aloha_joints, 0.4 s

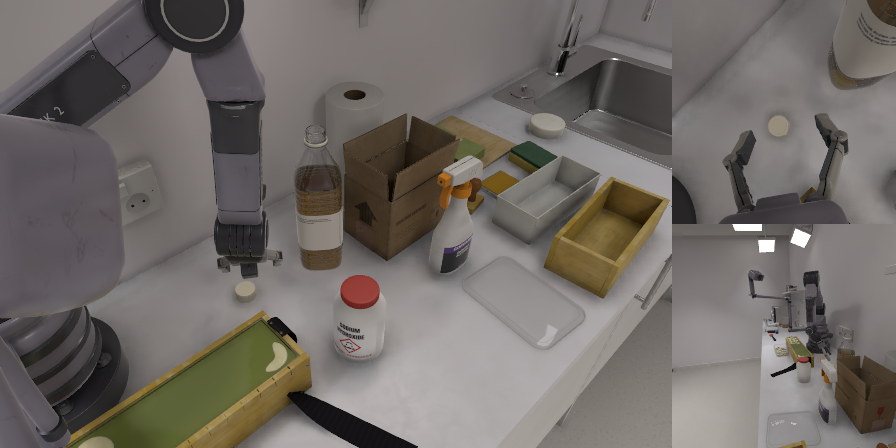R joints 31 53 133 98 34 -9, 319 -62 88, 29 48 -83, 85 -53 -1, 69. Camera 35 -593 678, 50 57 -66, 74 -67 -1
[0.541, 0.917, 2.323, 1.709, 0.601, -0.150, 0.75]

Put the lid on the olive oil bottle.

[0.559, 0.941, 2.355, 1.741, 0.604, -0.263, 0.75]
